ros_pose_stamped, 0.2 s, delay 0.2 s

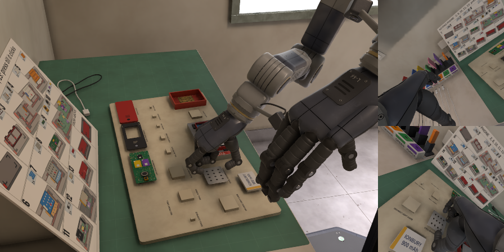R 495 -21 824, -2 -1 -100, 100 1 -2, 30, tips 16 16 107, 16 78 107, 6 43 74, -10 41 66, -21 39 60. L 478 261 1049, 0 0 -100, -100 0 0, 96, tips 15 12 123, 21 -106 124, 4 -106 125, -13 -107 122, -28 -104 102. Base. Camera 719 571 1350, -23 -81 -54, -96 27 0
right_pose: {position: {x: 0.4946, y: -0.0207, z: 0.8235}, orientation: {x: -0.704, y: -0.711, z: 0.011, w: 0.001}}
right_gripper: {position: 0.0297}
right_thumb: {thumb_x: 0.0161, thumb_y: 0.0160, thumb_z: 0.1069}
right_index: {index_x: 0.0160, index_y: 0.0779, index_z: 0.1071}
right_middle: {middle_x: 0.0062, middle_y: 0.0435, middle_z: 0.0742}
right_ring: {ring_x: -0.0095, ring_y: 0.0406, ring_z: 0.0659}
right_little: {little_x: -0.0214, little_y: 0.0388, little_z: 0.0596}
left_pose: {position: {x: 0.4776, y: 0.2611, z: 1.0489}, orientation: {x: 0.708, y: -0.707, z: 0.000, w: 0.002}}
left_gripper: {position: 0.0960}
left_thumb: {thumb_x: 0.0150, thumb_y: 0.0120, thumb_z: 0.1231}
left_index: {index_x: 0.0211, index_y: -0.1057, index_z: 0.1242}
left_middle: {middle_x: 0.0040, middle_y: -0.1062, middle_z: 0.1253}
left_ring: {ring_x: -0.0126, ring_y: -0.1069, ring_z: 0.1215}
left_little: {little_x: -0.0282, little_y: -0.1044, little_z: 0.1022}
base: {forward: 0.0000, left: 0.0000, turn_left: 0.000}

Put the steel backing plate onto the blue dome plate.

right_pose: {position: {x: 0.4954, y: -0.0194, z: 0.8204}, orientation: {x: -0.703, y: -0.711, z: 0.008, w: 0.002}}
right_gripper: {position: 0.0295}
right_thumb: {thumb_x: 0.0166, thumb_y: 0.0162, thumb_z: 0.1059}
right_index: {index_x: 0.0160, index_y: 0.0781, index_z: 0.1071}
right_middle: {middle_x: 0.0062, middle_y: 0.0436, middle_z: 0.0737}
right_little: {little_x: -0.0213, little_y: 0.0387, little_z: 0.0597}
left_pose: {position: {x: 0.4774, y: 0.2609, z: 1.0490}, orientation: {x: 0.708, y: -0.707, z: 0.000, w: 0.002}}
base: {forward: 0.0001, left: 0.0001, turn_left: 0.000}
